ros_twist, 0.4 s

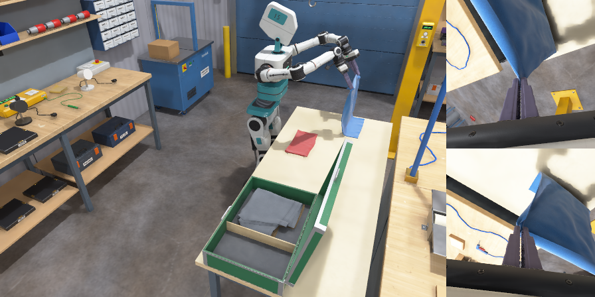R 624 -112 375, 53 0 -85, -33 92 -20, 4. L 624 135 374, 53 -1 -85, -80 31 -51, 4. Base. Camera 842 -2290 1319, -40 72 -57, 89 46 -4

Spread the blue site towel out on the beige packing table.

right_twist: {linear: {x: -0.067, y: 0.001, z: -0.067}, angular: {x: -0.02, y: 0.13, z: 0.05}}
right_gripper: {position: 0.000}
left_twist: {linear: {x: -0.066, y: -0.001, z: -0.066}, angular: {x: 0.00, y: 0.13, z: 0.00}}
left_gripper: {position: 0.000}
cmd_vel: {linear: {x: 0.000, y: 0.000}, angular: {z: 0.000}}
